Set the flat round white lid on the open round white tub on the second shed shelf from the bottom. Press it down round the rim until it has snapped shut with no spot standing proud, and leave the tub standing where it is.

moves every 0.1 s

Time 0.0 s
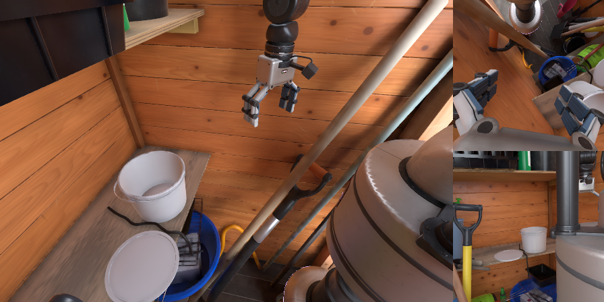C540 R529569374500600500417500444120e577450337

R500500500500500500460
R494507493496500503460
R484517483489500507460
R476525476485500511460
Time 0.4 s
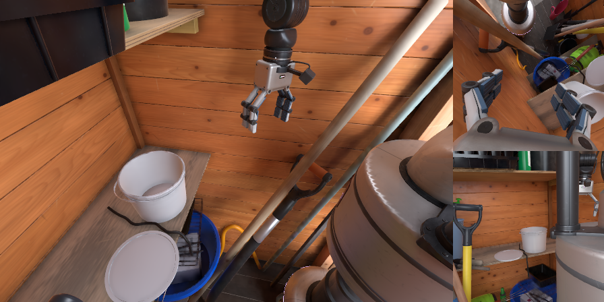C540 R525573370494599491417491445103e575451339

R471527476484501513463
R469526476484502514500
R468526476484503514500
R468527476484503515500
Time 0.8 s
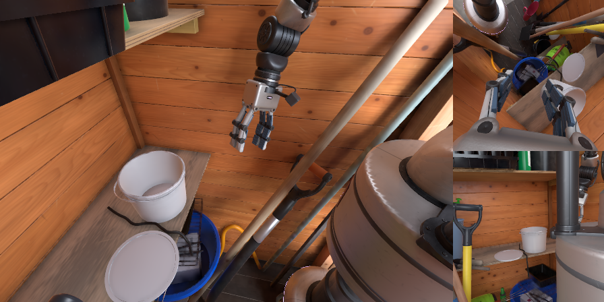C540 R513584360477593471420465451070e567458346

R469527476485504515500
R470528475485504515500
R471528472486504516500
R472530469486504517500
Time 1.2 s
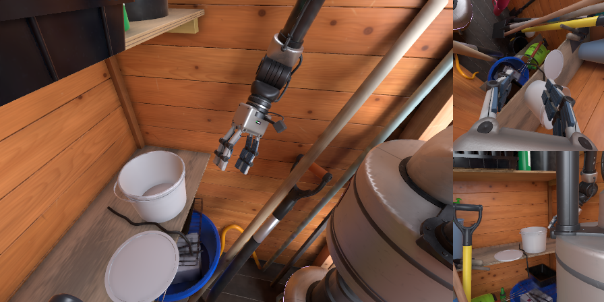C540 R502595350458579456427442464070e558468355

R473530468487504517500
R474530467488505517500
R475531466489506518500
R476531465491507518500
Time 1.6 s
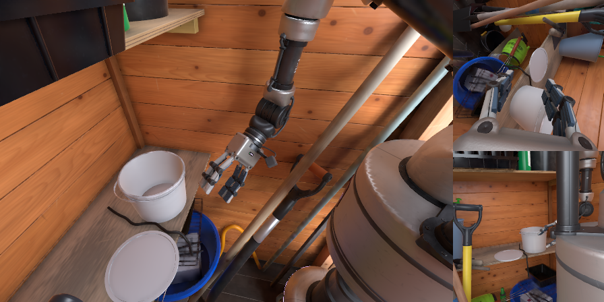C540 R492607337439560448441422480070e545485361

R477532466492508519500
R476532466494510519500
R477533466496511519500
R479531467497511518500
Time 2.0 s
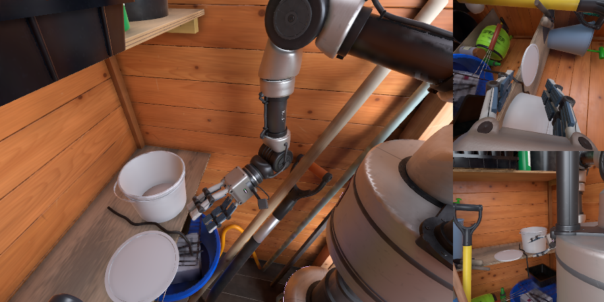C540 R483619324421539453460409493070e531509358

R482530467498511518500
R487528469499511518500
R492526468500511518500
R499521472501510517500
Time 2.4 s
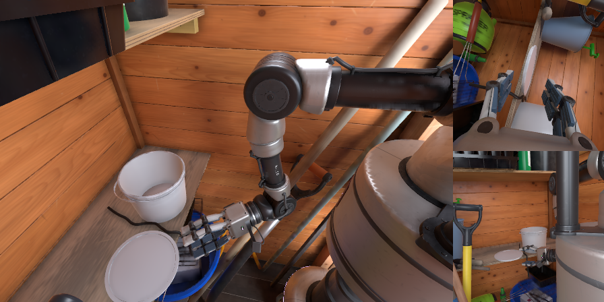C540 R478630312408518465482402498070e522535342

R504516476501508515500
R505510485501505510500
R503504493
R501501499500501501500
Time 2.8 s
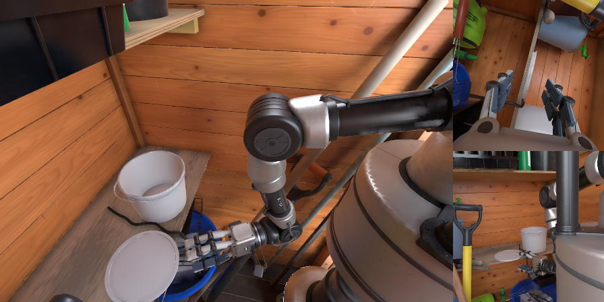C540 R479633307405507470493400498070e520549329

hold
hold
R488499495500500500460
R478499492500500500460
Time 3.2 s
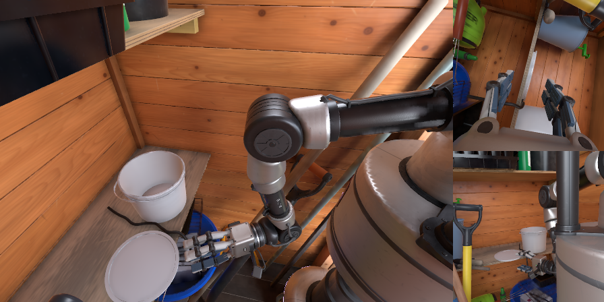C540 R477633306405507471493400498068e520549328

R475499491500500500460
R482500494500500500460
R491499498500500500460
R497500500500500500460
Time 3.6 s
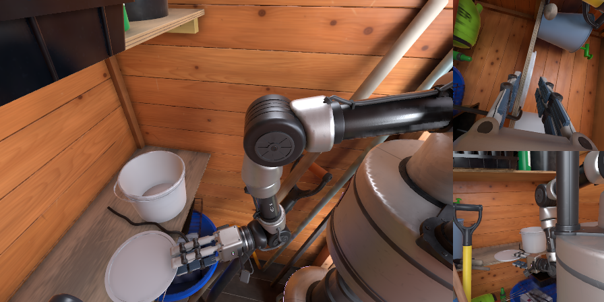C540 R471633304405507471494400498039e519548324

R500500500500500500461
hold
hold
hold
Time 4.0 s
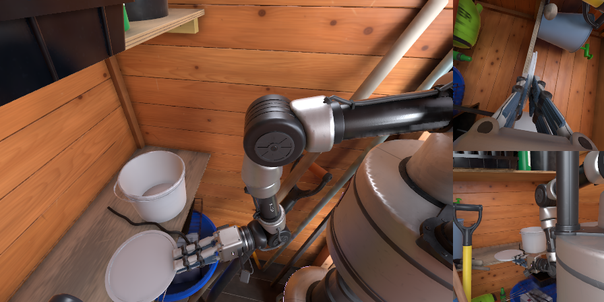C540 R471633304405507471494400498010e519548324

hold
R500480500501500498500
R500459499501500497500
R500443499501500496500
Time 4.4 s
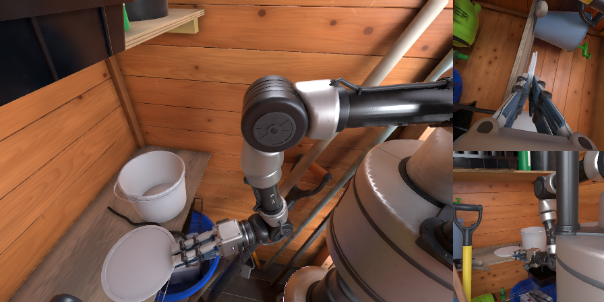C540 R471623304405510471490401497010e518539324

R500443498501500496500
R499445498501500497500
R499444498501500497500
R500445501501500497500
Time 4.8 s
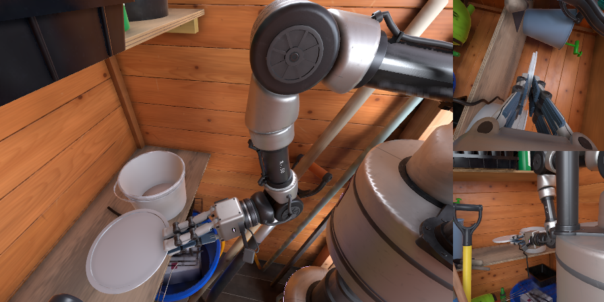C540 R471602303406516471485401495010e519514323

R500447507501500496500
R500460523
R500473538
R500488551500500500500
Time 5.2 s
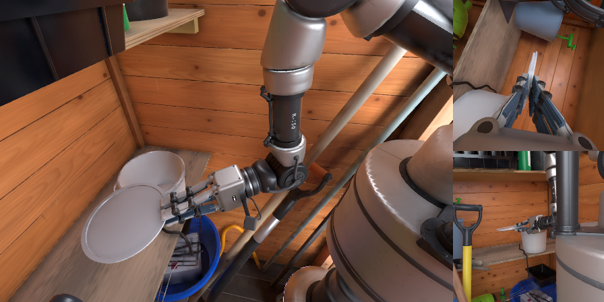C540 R471587313406519471482402495010e527494330

R499496555
R500500556
R500501556
R500501556
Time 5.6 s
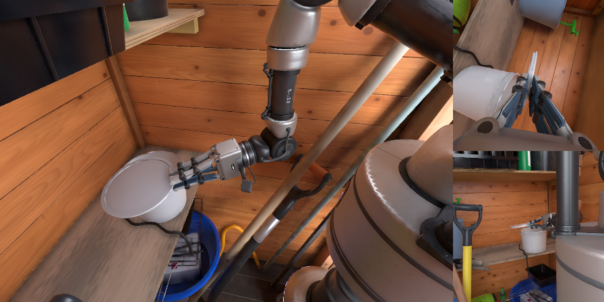C540 R471587335406519471482402494010e534492349

R500500554
R501500547
R501500537
R500501521
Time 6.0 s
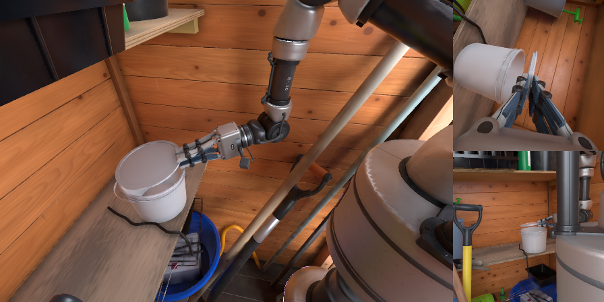C540 R471587352406519471482402494010e541493362

hold
R499500500
hold
hold
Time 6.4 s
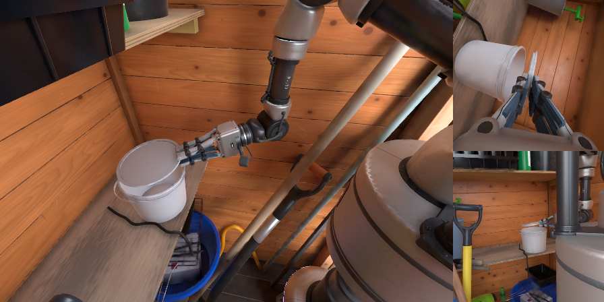C540 R471587353406519472482402494010e542494363

hold
R499506500501500498500
R499512499501500496500
R497512499501500496500
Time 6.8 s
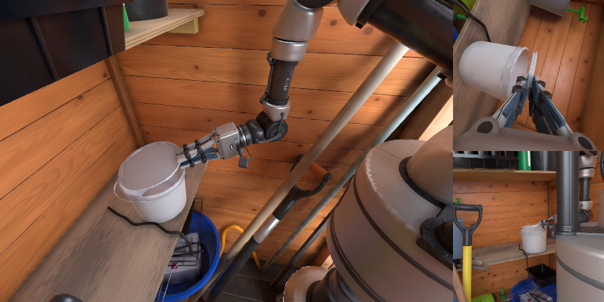C540 R470590352407522472478403494010e541494363

R495508498
hold
hold
hold
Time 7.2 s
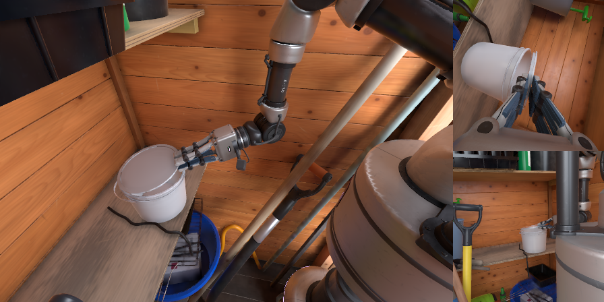C540 R469591352407523472478403493010e540495362

R500500501500500500524
hold
R500500500
hold
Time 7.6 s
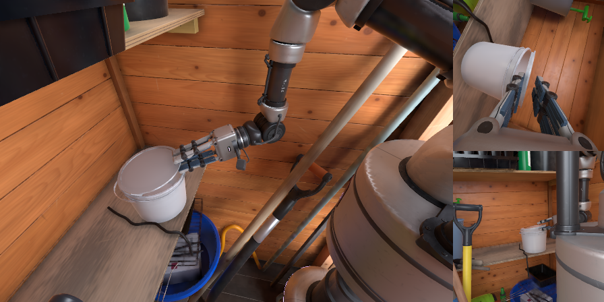C540 R469591352407524472477403493029e540495362

hold
hold
R500500500500500499500
R499500500502500493500
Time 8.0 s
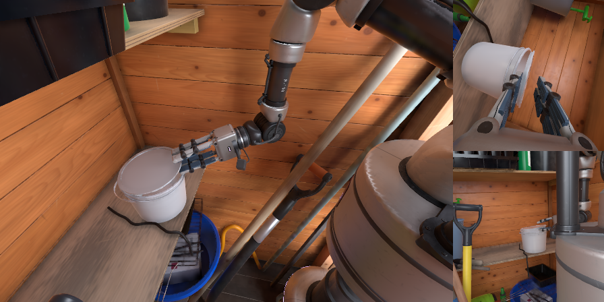C540 R469591352407525472476403493034e540495362

R498499499504499487500
R497497499505499483500
R497498498505500482500
R497499499506500482500
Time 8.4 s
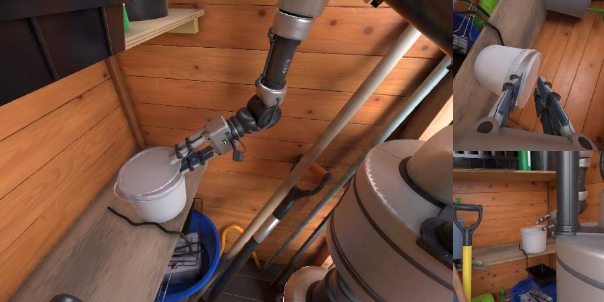C540 R468591352415546474456411487034e543484356

R497500499506500482500
R497500499506500482500
R497500499505500482500
R498500499504500485500
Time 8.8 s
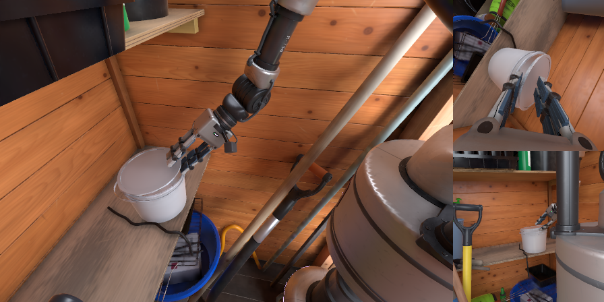C540 R467591351429567478436426480034e546476349

R498500500504500488500
R499501500503500491500
R499500500503500492500
R502501501
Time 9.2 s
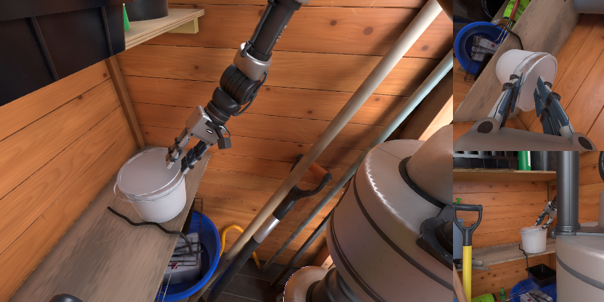C540 R467591351438576481427435477034e546473345

R505500502501501498500
R509502503
R509503503500500500500
R507503502
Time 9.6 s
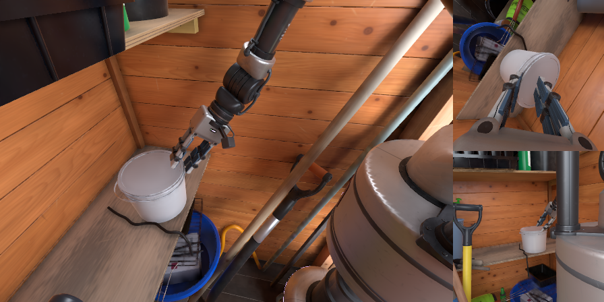C540 R470592352438577481427436477034e547472345

hold
hold
hold
R494491498500500500466
R486484496
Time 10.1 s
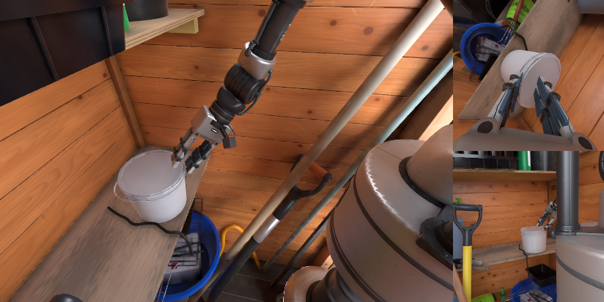C540 R470591352439577481427436477033e547472345

R472488495499500502500
R460501495498500504500
R452511496498500506500
R453513497498500506500
